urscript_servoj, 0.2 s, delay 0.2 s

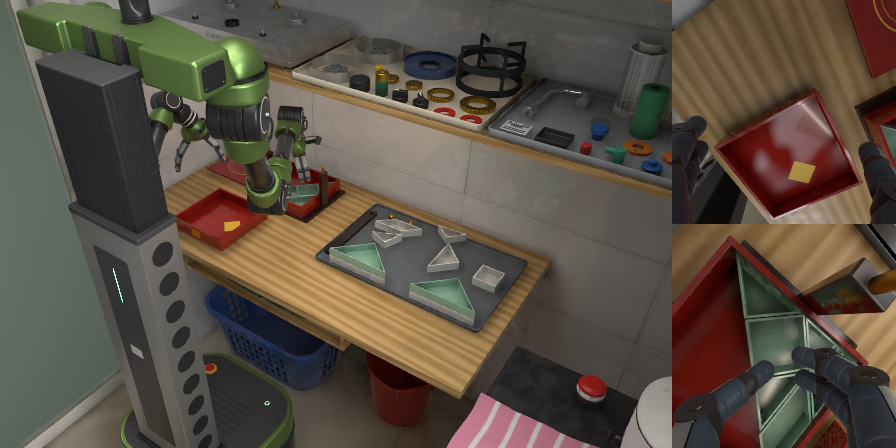R joints -27 22 86 1 -79 159, 582 5 98, -4 -25 -97, -70 -68 21, 16, tips 0 -17 146, 12 15 146, -12 16 147. L joints 19 -15 143 32 -100 139, 362 256 176, 0 0 -100, 81 -58 0, 126, tips 0 75 145, 12 -74 147, -12 -74 147. Torso joints 648. Base. Camera -796 -1097 1183, 66 47 -59, 57 -82 -1
servoj([-0.4713, 0.3889, 1.5029, 0.0233, -1.3803, 2.7747]) # right
rq_move(223) # right
set_thumb([0.000, -0.017, 0.146]) # right
set_index([0.012, 0.015, 0.146]) # right
set_middle([-0.012, 0.016, 0.147]) # right
servoj([0.3276, -0.2553, 2.4959, 0.5614, -1.7523, 2.4340]) # left
rq_move(0) # left
set_thumb([0.000, 0.075, 0.145]) # left
set_index([0.012, -0.074, 0.147]) # left
set_middle([-0.012, -0.074, 0.147]) # left
set_torso([0.648])
set_base([0.000, 0.000, 0.0000])

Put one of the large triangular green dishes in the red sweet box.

servoj([-0.3505, 0.1335, 1.9343, 0.1109, -1.6183, 2.7086]) # right
rq_move(224) # right
servoj([0.3263, -0.2540, 2.4945, 0.5603, -1.7519, 2.4346]) # left
set_base([0.000, 0.000, 0.0002])
